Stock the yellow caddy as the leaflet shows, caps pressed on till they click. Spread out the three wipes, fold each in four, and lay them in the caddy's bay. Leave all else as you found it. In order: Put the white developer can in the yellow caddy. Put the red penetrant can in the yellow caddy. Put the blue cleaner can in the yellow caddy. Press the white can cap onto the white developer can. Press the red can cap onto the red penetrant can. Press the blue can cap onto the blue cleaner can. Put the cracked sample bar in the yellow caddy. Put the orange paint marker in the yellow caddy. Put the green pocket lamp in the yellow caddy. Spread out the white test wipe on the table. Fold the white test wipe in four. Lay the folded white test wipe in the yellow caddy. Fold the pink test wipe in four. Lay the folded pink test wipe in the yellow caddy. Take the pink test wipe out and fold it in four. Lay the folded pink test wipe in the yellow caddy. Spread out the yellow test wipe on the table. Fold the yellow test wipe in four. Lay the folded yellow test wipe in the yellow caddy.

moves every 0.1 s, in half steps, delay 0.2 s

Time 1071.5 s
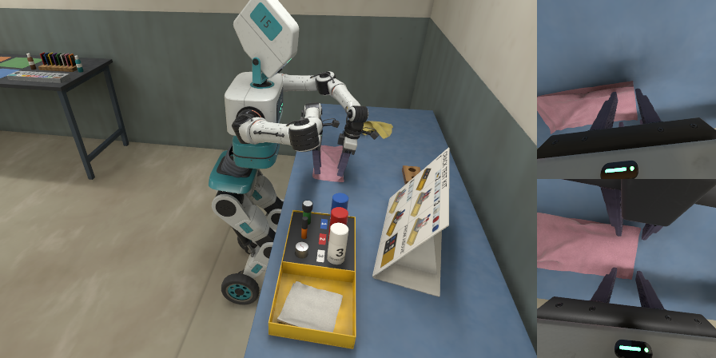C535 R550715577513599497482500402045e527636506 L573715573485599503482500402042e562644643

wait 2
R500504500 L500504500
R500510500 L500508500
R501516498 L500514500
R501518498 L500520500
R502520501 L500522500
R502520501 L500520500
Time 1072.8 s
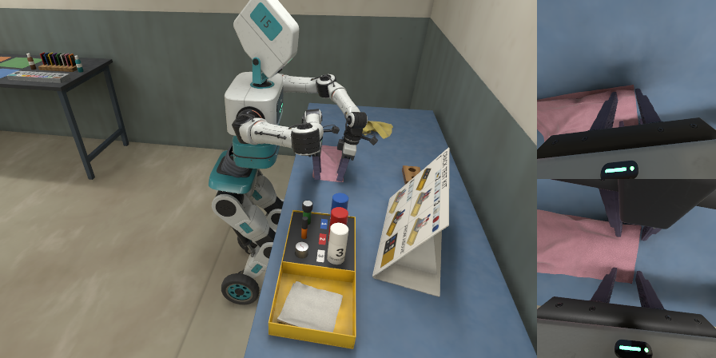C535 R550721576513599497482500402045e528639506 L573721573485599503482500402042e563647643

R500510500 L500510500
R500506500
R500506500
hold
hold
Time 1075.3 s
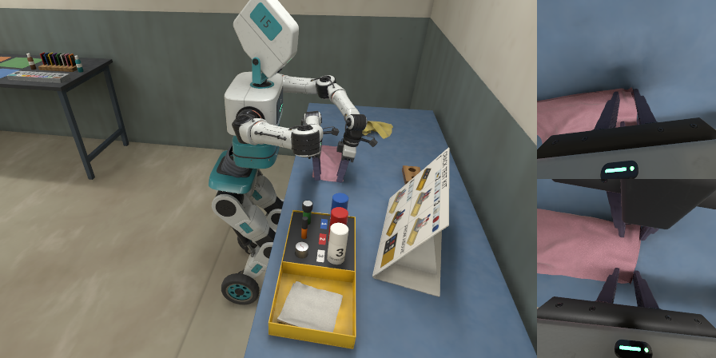C535 R551723577514599498482501402033e529641506 L573723573485599503483500401030e563648643

hold
hold
hold
L498506499499500502503
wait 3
L498506499500500500503
hold
L500506500500500500497
hold
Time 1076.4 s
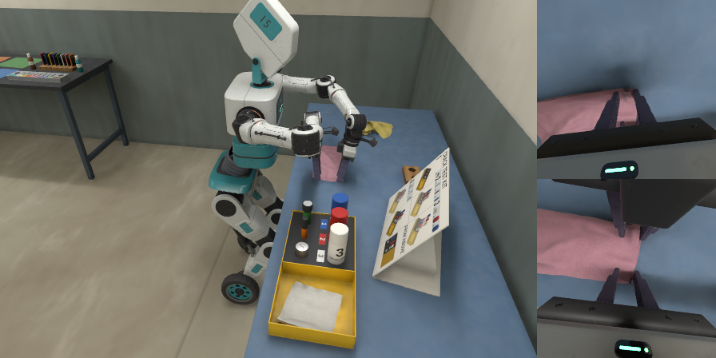C535 R551723577514599498482501402034e529641506 L573723573485599503483500401033e563648643

hold
hold
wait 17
R499506497499500502490 L498506499499502502490
hold
hold
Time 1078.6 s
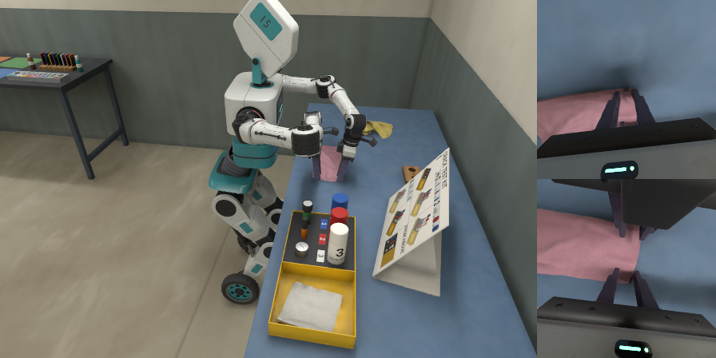C535 R551723577514599498482501402034e529641506 L573723573485599503483500401030e563648643

hold
hold
R499506497498500499497
hold
hold
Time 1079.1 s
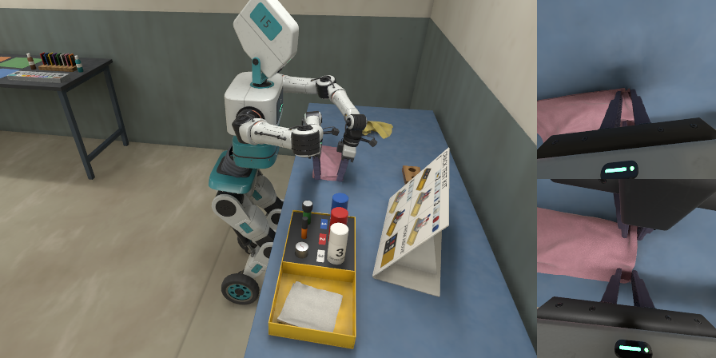C535 R551723577514599498482501402021e529641505 L573723573485599503482500402021e563648643

hold
R499506497499498502490 L500506500499500502490
hold
R499506497499500502497
hold
hold
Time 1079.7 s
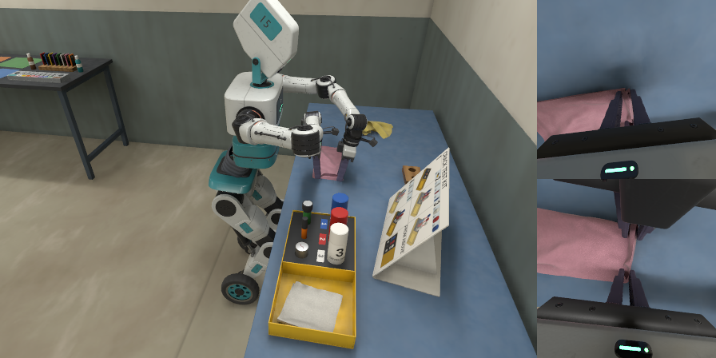C535 R551723577514599498483501401008e529641505 L573723573485599503482500402020e563648643

hold
R499506497498500499495 L499506497500500500494
L501506498500500500494
L500506500
R499506497499500502500
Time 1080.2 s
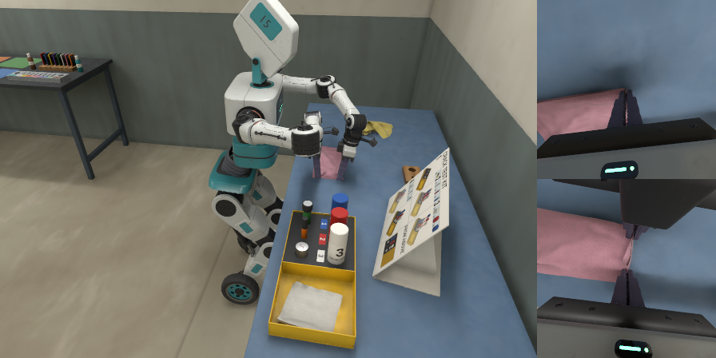C535 R551723577514599498483500401003e529641506 L573723573485599503482500402004e563648643

hold
R498506499499500502490
hold
hold
hold
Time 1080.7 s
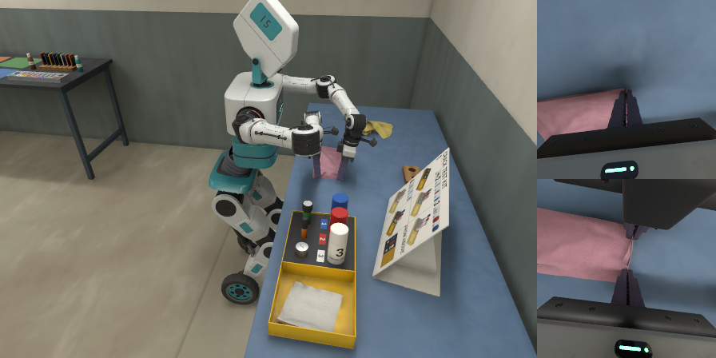C535 R551723577514599497483500401002e529641506 L573723573485599503482500402004e563648643

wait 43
R500502500 L501502503
R501498503 L500498504
R501488505 L500488507
R501480510 L503478511
R502474513e505480512 L504472514
R503470518e506476513 L503472515
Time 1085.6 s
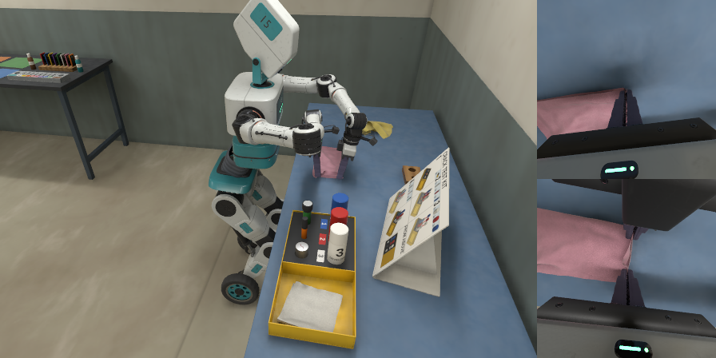C535 R551720578514599497483500401002e530639507 L573720574485599503482500402004e563647645

R503468523e509476517 L504470521
R505468524 L505468524
R505472524 L505470524
R504476521 L504476521
R502484513 L504484514
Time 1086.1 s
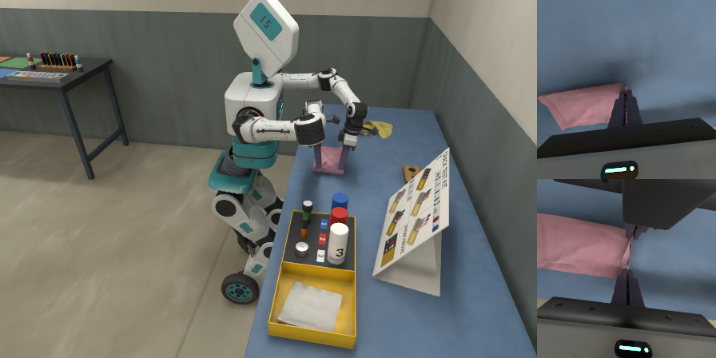C535 R552712584513599497483499401002e532633512 L574712580485599503482500402004e565641651

R500492507 L500490507
R501498503
hold
R500500500
hold
R499500502 L501500503
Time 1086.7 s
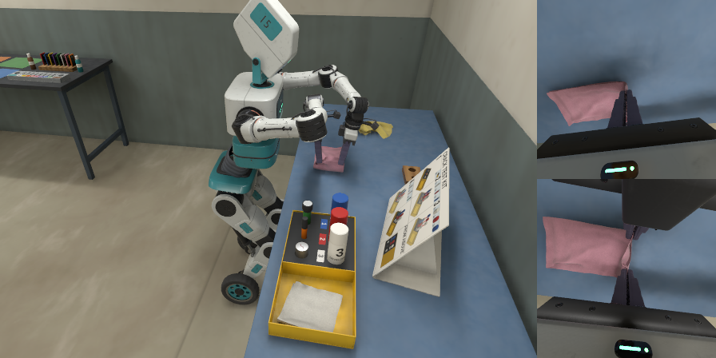C535 R552710586513599497483500401002e533632514 L574710582485599503482500402004e566640653

R500496507 L502496508
R504490514 L504492514
R504484525497500501500 L505484524497500501500
R505478535 L506476534495500501500
R508472542496500500500 L508472542495500501500
R508470542495500501500 L508470542
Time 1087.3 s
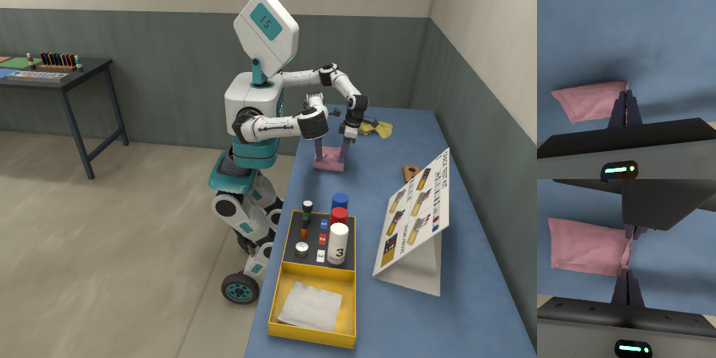C535 R553707590513599496483498401002e537629520 L575707586484599501482499402004e568638660

R507472543 L507472543497500501500
R507474543497500501500e514474552 L509474544495500501500
R509478544496500500500 L509478544495500501500
R507488543495500501500 L507486543495500501500
R506502541495500501500 L506502541495500501500
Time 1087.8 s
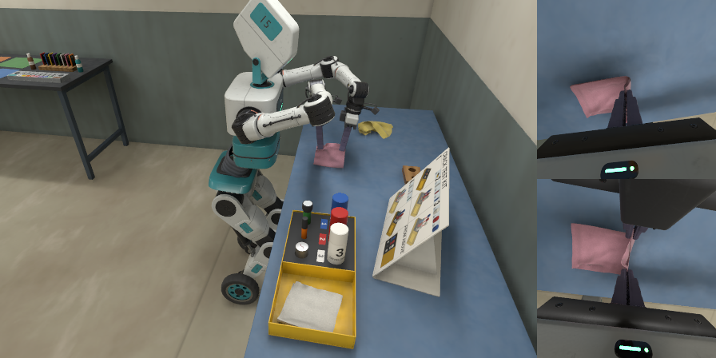C535 R555699602513599492483494402002e542623535 L577699598484599496483494402004e569634675

R508514542496500500500 L508514542496500502500
R509520540496500500500 L509520540496500502500
R507522539495500501500 L507522539495500501500
R506522538495500501500 L506524538495500501500
R507522539496500500500 L507524539495500501500
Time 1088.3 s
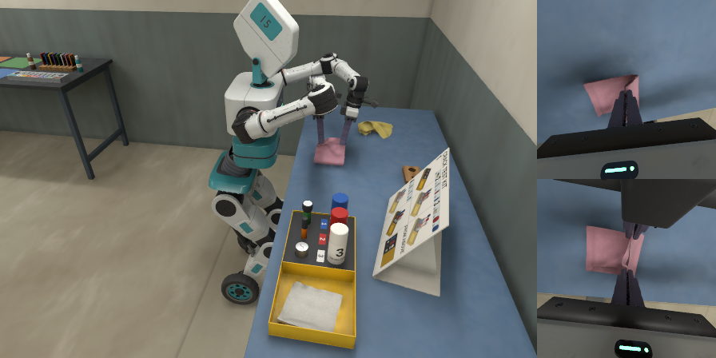C535 R557701613511598486483488402002e547624550 L579701609482598492483488402004e570637689

R507524536496500500500 L508522537495500501500
R505524535495500501500 L506522534495500501500
R505524531495500501500 L505524531495500501500
R505524524496498500500 L505524526496500500500
R504524521496498500500 L504524521496500500500
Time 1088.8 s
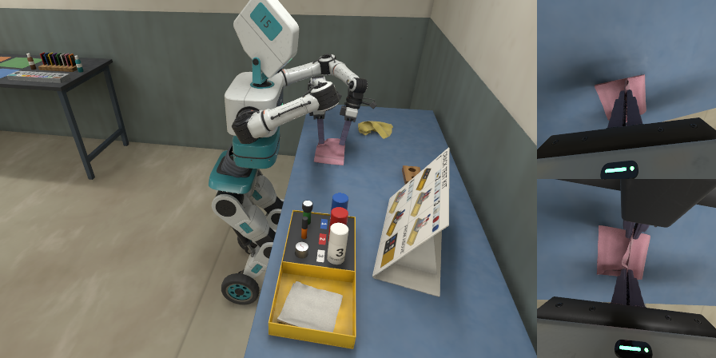C535 R559708623510598480483482403002e549627564 L581708620481597486483483403004e569642701

R504524521 L502524520495500501500
R504524521497500501500 L504524521
R504522521496500500500 L504524521497500501500
R503520518496500500500 L503520518496500500500
R503518515497500501500 L503518515
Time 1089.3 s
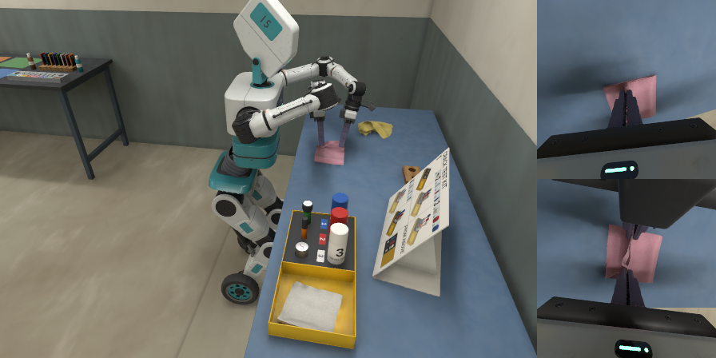C535 R560714629510597477483478404002e550631573 L582714626481596482483479404004e568647708

R501514510 L503514511497500501500
R500508507498500499500 L501508505
L501502503
hold
hold
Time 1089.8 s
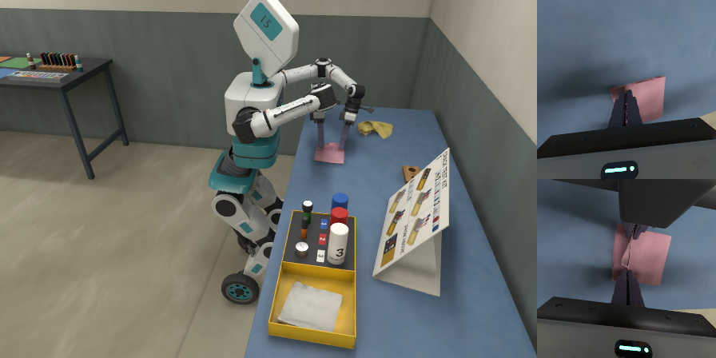C535 R560718633510596474483476404002e550634578 L582718629480596479483476404004e567649712

hold
R500502500500500500510 L500502500500500500508
R500504500500500500524 L500502500500500500522
R499504502 L502502501
R500502504499500502530 L502500504500500500535
R500498507e503514502 L500500507
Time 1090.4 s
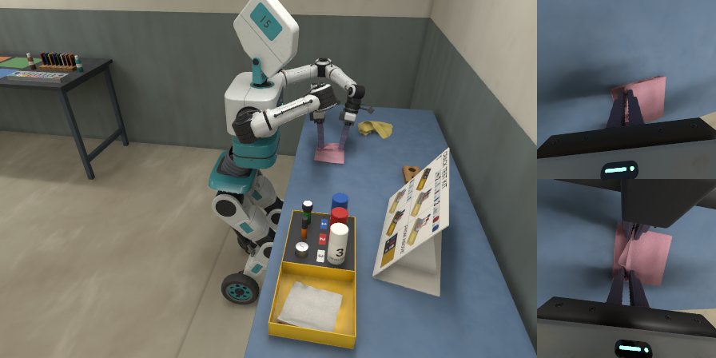C535 R560719633510596474483476404026e550634578 L583719629480596479483476404026e567649712

R502498508e506522501 L500498507
Re508528498 L501498505
Re510532492
R500500500501500498514e510532492 L500500500500500500514
R501496503 L501498503
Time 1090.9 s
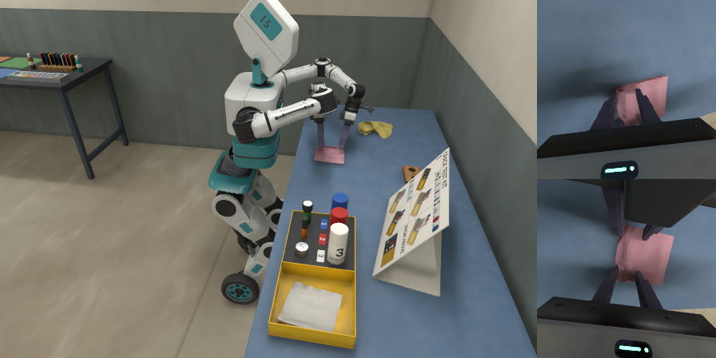C535 R560718634509596474483475404043e552640578 L583718630480596479483476404042e566649713

R501492505500500500500 L500494507
R500486507504500500500e498486496 L501486505504500500500
R501480503510500499500 L499478502510500499500
R500468493515500497500 L498468492515500497500
R497460485516500496500 L497462485516500496500
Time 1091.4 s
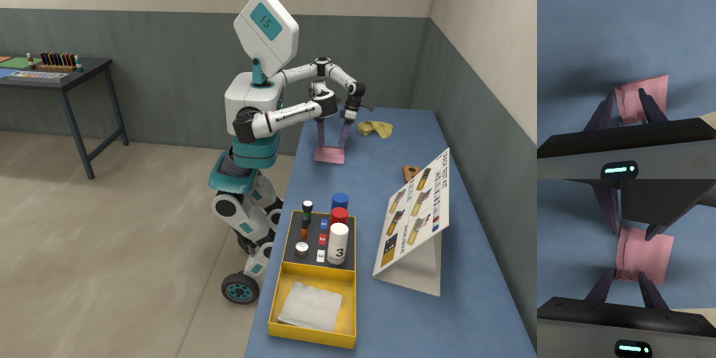C535 R561715635510597478483479404057e552640576 L583715631481597483483479404056e566647712

R495462474511500497500 L495462474511500497500
R493466464504500500500 L493466464
R496478472 L496478472502500501500
R498492487
L498498499
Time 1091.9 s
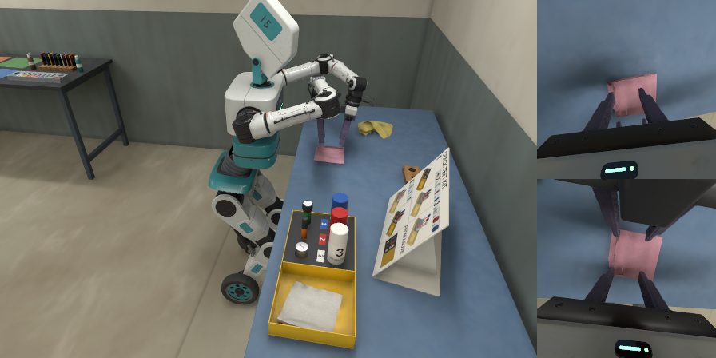C535 R560706628512598486483489402057e552635563 L582706625482598491483488402056e569640701

hold
R500500500500500500460 L501500498500500500460
R499504497504500500460 L499506497505500499460
R498510496513500498460 L498512496511500497460
R498516492518500497460 L500514493519502495500
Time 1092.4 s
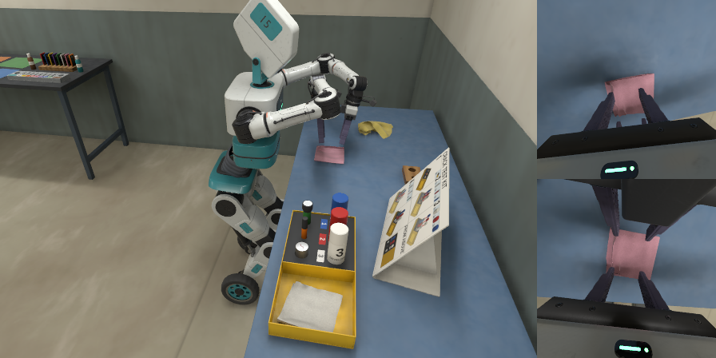C535 R559706628512599487483489402053e552635561 L582706624483598493483490402056e569640700

R496518491523498497478 L499518490524502495500
R496518491524498495500 L497518489524502495473
R495518493524500495500 L498518492525500494500
R495518493525498496500 L498518492525500494500
R494518490525498496500 L496518491525502494500
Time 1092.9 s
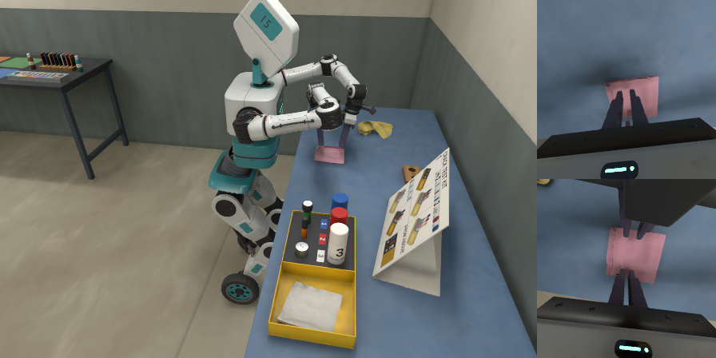C535 R558711626516598508484510402008e552641546 L581711622487598513482511402016e571638685

R495518488524500495500 L497518489522502494500
R496518491521500496500 L498518492522502494500
R498518496514498499500 L499516495514502496500
R498516499507498500500 L499516497505500499500
R499514502 L500516500
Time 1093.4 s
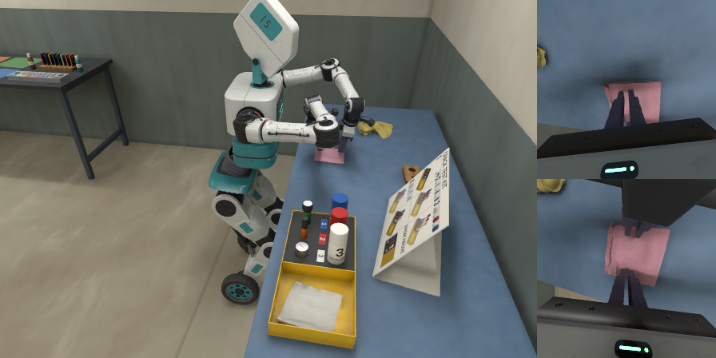C535 R557716623519594528486531406008e548649530 L580716619492594533481531407007e570639670

R500514500 L500516500
R500516500 L500516500
R500516500 L500514500
R500512500 L500512500
R500510500500500500506 L500510500500500500508
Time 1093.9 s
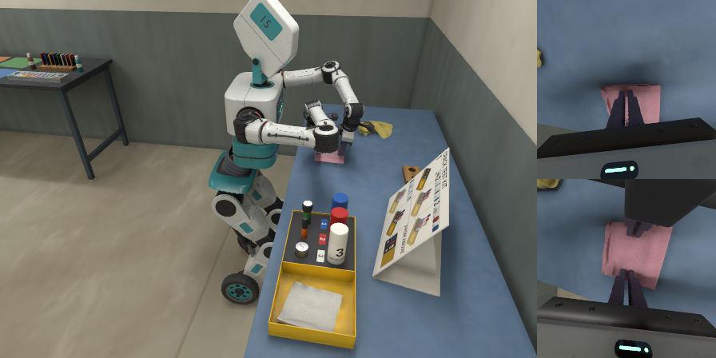C535 R557720624519594529486531406008e548652529 L580720619492594533481531407007e571641669

L500506500
R500502500500502500513 L500502500500500500515
R501502503492502502500 L501502503493500500500
R501506503482500503508 L500506504482500503507
R501504505482500503500 L501504510481498505500
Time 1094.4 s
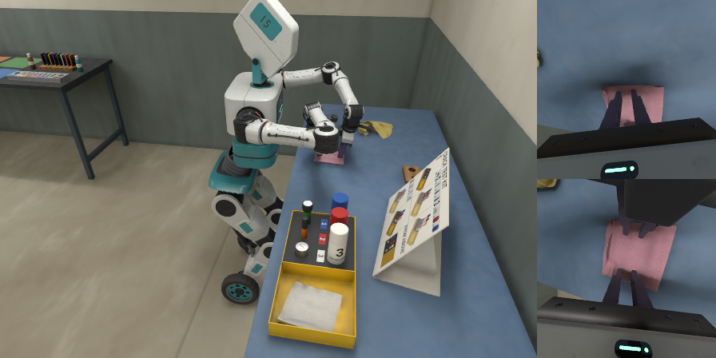C535 R557721624519595527485530406021e549652531 L580721620492595531482530406022e571642670

R501506505485502503507 L501504510486498504507
R502504508487502502500 L500504507489500503500
R500504507489500503507 L500504507490500501507
R502504508492500502500 L502504508492500502500
R502504508495500501506 L502504508495500501506
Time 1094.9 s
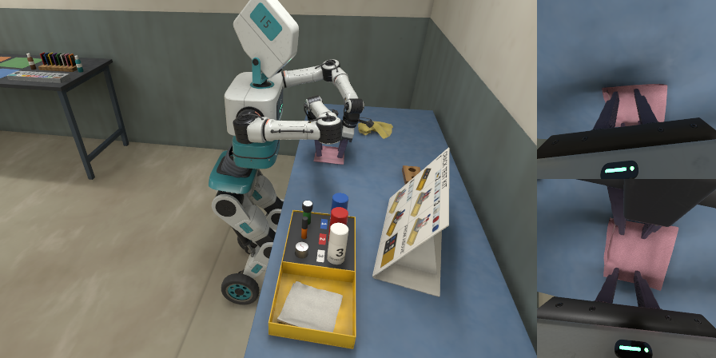C535 R557721626516598513484516403042e553648542 L581721622490598518482516403042e572642682

R502502508496500500500 L501502510496500502500
R501502505496500500507 L502502508496500502507
R502502508497500501500 L502502508497500501500
R502502508497500501507 L502502508497500501507
R500502507497500501500 L502502508497500501500
